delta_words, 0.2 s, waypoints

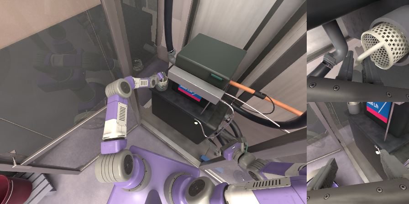R 342 701 192, -38 56 74, 89 1 46, 94. L 78 775 728, 48 46 75, -67 74 -3, 22. Camera 916, 0 86 52, 100 0 0

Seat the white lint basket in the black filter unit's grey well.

R right 0 L up 1 tipaway 0 open 14
